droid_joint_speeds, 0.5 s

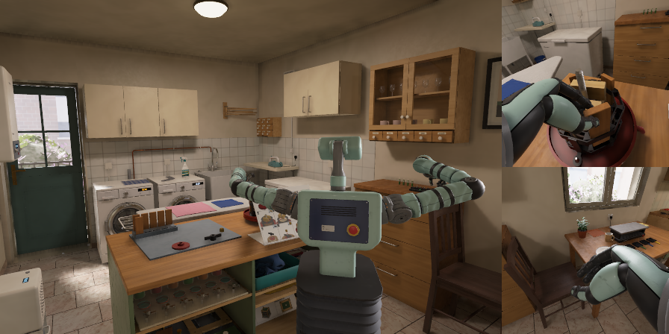R joints 43 105 -14 110 92 -106 164, 504 -516 1171, 69 -2 -73, -3 -100 0, 16, tips 13 25 104, 18 54 106, 3 54 105. L joints 73 82 -56 53 148 -75 19, 606 476 1051, 0 -56 -83, -100 -6 4, 7, tips 13 -28 105, 19 -48 106, 4 -49 105. Torso joints 219. Base. Camera -1269 52 1474, 96 24 -12, 24 -97 -1

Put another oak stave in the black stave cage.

[0.00, 0.00, 0.00, 0.00, 0.00, 0.00, 0.00, 0.80, 0.000, 0.000, 0.000, 0.000, 0.000, 0.000, 0.000, 0.000, 0.000, -0.22, -0.05, 0.19, 0.03, -0.10, 0.08, -0.06, 1.00, 0.000, 0.000, 0.000, 0.000, 0.000, 0.000, 0.000, 0.000, 0.000, 0.000, 0.000, 0.000, 0.000]
